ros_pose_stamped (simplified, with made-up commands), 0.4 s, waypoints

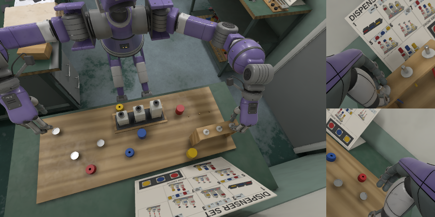R 486 -320 239, 0 1 -100, 98 18 0, 50, tips 15 14 125, 24 79 125, 7 79 125, -10 40 66. L 643 369 172, 0 0 -100, -98 17 0, 17, tips 15 -31 124, 24 -63 125, 6 -63 125, -10 -40 66. Base. Camera 767 -14 766, -39 17 -90, 26 96 7
right_pose: {position: {x: 0.4865, y: -0.3201, z: 0.2390}, orientation: {x: -0.641, y: -0.767, z: -0.001, w: 0.003}}
right_gripper: {position: 0.0495}
right_thumb: {thumb_x: 0.0150, thumb_y: 0.0145, thumb_z: 0.1245}
right_index: {index_x: 0.0236, index_y: 0.0790, index_z: 0.1252}
right_middle: {middle_x: 0.0067, middle_y: 0.0790, middle_z: 0.1254}
right_ring: {ring_x: -0.0100, ring_y: 0.0402, ring_z: 0.0659}
left_pose: {position: {x: 0.6428, y: 0.3694, z: 0.1720}, orientation: {x: 0.643, y: -0.766, z: 0.001, w: 0.002}}
left_gripper: {position: 0.0173}
left_thumb: {thumb_x: 0.0154, thumb_y: -0.0306, thumb_z: 0.1243}
left_index: {index_x: 0.0236, index_y: -0.0630, index_z: 0.1252}
left_middle: {middle_x: 0.0060, middle_y: -0.0626, middle_z: 0.1253}
left_ring: {ring_x: -0.0100, ring_y: -0.0402, ring_z: 0.0661}
base: {forward: 0.0000, left: 0.0000, turn_left: 0.000}

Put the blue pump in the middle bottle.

right_pose: {position: {x: 0.4864, y: -0.3201, z: 0.2390}, orientation: {x: -0.641, y: -0.767, z: -0.001, w: 0.003}}
right_gripper: {position: 0.0497}
right_thumb: {thumb_x: 0.0146, thumb_y: 0.0142, thumb_z: 0.1245}
right_index: {index_x: 0.0236, index_y: 0.0795, index_z: 0.1252}
right_middle: {middle_x: 0.0066, middle_y: 0.0782, middle_z: 0.1254}
right_ring: {ring_x: -0.0100, ring_y: 0.0402, ring_z: 0.0660}
left_pose: {position: {x: 0.6427, y: 0.3694, z: 0.1715}, orientation: {x: 0.643, y: -0.766, z: 0.001, w: 0.002}}
left_gripper: {position: 0.0072}
left_thumb: {thumb_x: 0.0154, thumb_y: -0.0356, thumb_z: 0.1243}
left_index: {index_x: 0.0236, index_y: -0.0582, index_z: 0.1252}
left_middle: {middle_x: 0.0060, middle_y: -0.0576, middle_z: 0.1253}
left_ring: {ring_x: -0.0097, ring_y: -0.0402, ring_z: 0.0665}
base: {forward: 0.0000, left: 0.0001, turn_left: 0.000}
